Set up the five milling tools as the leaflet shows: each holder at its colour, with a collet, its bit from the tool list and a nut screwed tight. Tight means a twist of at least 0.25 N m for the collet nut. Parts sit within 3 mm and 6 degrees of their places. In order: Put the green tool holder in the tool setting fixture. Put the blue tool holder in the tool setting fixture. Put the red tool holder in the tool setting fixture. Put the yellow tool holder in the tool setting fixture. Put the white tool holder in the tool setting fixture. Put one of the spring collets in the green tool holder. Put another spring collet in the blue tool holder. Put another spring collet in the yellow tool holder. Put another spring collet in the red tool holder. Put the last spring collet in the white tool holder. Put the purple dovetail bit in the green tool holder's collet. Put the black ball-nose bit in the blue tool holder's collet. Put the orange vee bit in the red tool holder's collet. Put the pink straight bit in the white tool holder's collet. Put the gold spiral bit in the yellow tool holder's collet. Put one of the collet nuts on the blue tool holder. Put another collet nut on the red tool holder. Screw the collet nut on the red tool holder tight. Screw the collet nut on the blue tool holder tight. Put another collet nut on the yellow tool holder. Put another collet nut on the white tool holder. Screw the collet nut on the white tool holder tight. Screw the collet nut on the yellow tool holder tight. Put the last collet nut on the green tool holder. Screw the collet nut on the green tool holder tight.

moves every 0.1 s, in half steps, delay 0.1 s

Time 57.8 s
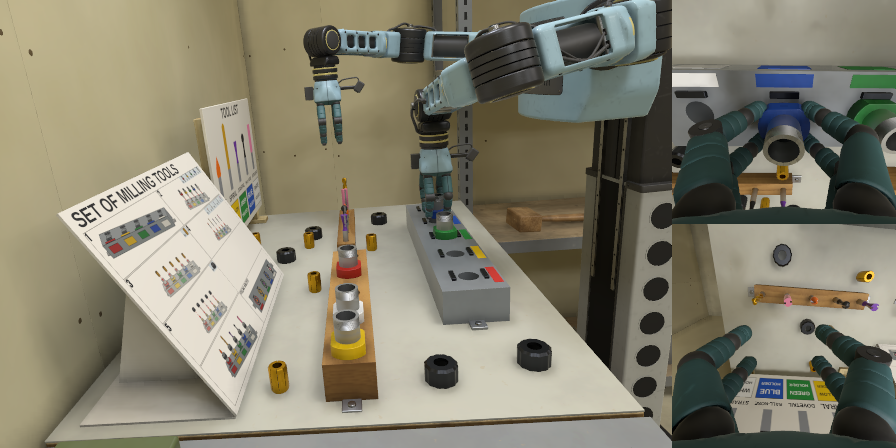C518 R494537549500600500504500400061t519461631i519538632m481538632r481462632e553486598 L548576500500600500496500400032t519524630i519476631m481476631r481524631e559503427

L504512499i501543474m501542474r501457474
L504508499i501543474m501542474r501457474
L502502500i502543474m502542474r502457474
Li502543475m502542475r502457475
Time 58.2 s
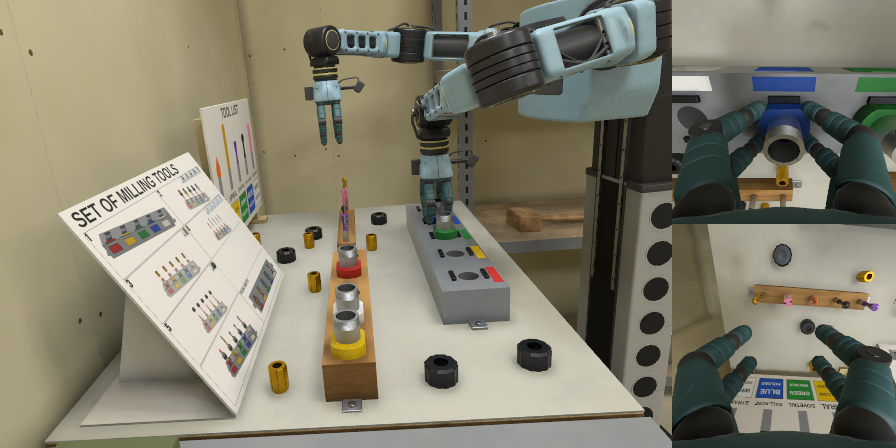C518 R494537549500600500504500400061t519461631i519538632m481538632r481462632e553486598 L548578500500600500496500400032t519524630i519476631m481476631r481524631e559505427

Li502543475m502542475r502457475
Li502543475m502542475r502457475
Li502543474m502542475r502457474
Li502543474m502542475r502457474
L502500500500502500500t499485496i501524491m501524491r501476491
Lt500500501i500500501m500500499r500500501
L502500500500504500500t500502500i500498500m500498500r500502500
Lt500504500i500496500m500496500r500504500
